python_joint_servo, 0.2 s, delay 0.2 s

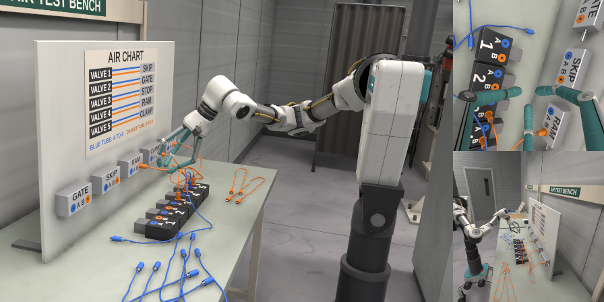R joints 45 47 -56 126 37 -86 77, 607 -173 199, 54 8 -84, 82 -25 51, 26, tips 0 -19 200, 17 10 199, -17 9 199. Torso joints 485. Base. Camera 153 1034 607, 21 -94 -26, -97 -23 7
arm.servo_j([0.785, 0.826, -0.977, 2.199, 0.649, -1.504, 1.344])
arm.gripper.move(0.026)
arm.move_thumb(0.000, -0.019, 0.200)
arm.move_index(0.017, 0.010, 0.199)
arm.move_middle(-0.017, 0.009, 0.199)
torso.move(0.485)
base.move(0.000, 0.000, 0.000)

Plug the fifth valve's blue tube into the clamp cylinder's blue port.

arm.servo_j([1.004, 0.610, -1.194, 1.998, 0.713, -1.639, 1.116])
arm.move_middle(-0.016, 0.010, 0.199)
